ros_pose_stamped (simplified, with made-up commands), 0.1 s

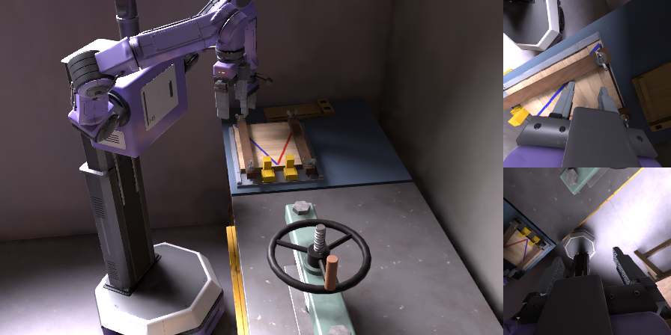R 470 -186 549, 0 0 -100, 0 -100 0, 94. L 212 486 146, 0 -1 -100, 12 99 -1, 46. Base. Camera 1007 -1281 1197, -33 75 -57, 92 40 -1
right_pose: {position: {x: 0.4704, y: -0.1862, z: 0.5494}, orientation: {x: -1.000, y: 0.000, z: 0.000, w: 0.000}}
right_gripper: {position: 0.0940}
left_pose: {position: {x: 0.2125, y: 0.4860, z: 0.1462}, orientation: {x: 0.060, y: 0.998, z: -0.003, w: 0.000}}
left_gripper: {position: 0.0460}
base: {forward: 0.0000, left: 0.0000, turn_left: 0.000}

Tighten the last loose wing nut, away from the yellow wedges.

right_pose: {position: {x: 0.4705, y: -0.1865, z: 0.5493}, orientation: {x: -1.000, y: 0.000, z: 0.000, w: 0.000}}
left_pose: {position: {x: 0.1819, y: 0.5049, z: 0.1430}, orientation: {x: -0.183, y: 0.983, z: -0.003, w: -0.003}}
